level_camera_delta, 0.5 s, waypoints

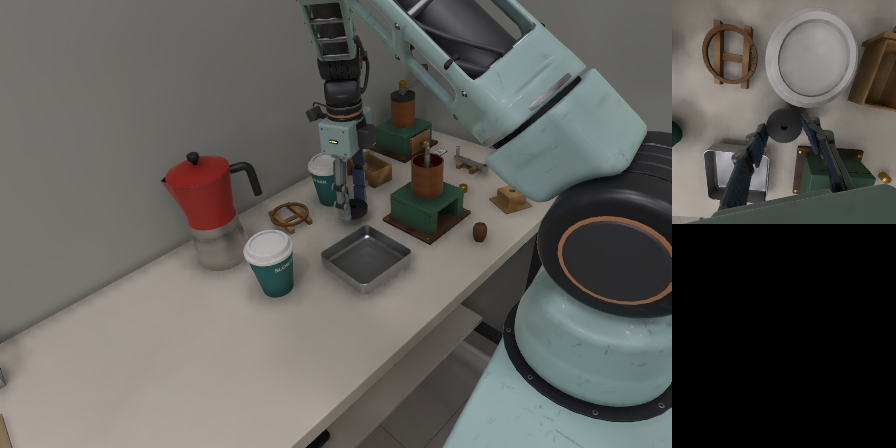R -20 498 747, -1 100 -1, 48 1 88, 58. Base. Camera 543, -6 59 80, 99 10 0

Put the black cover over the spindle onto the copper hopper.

R541384487500444500490 B500500500
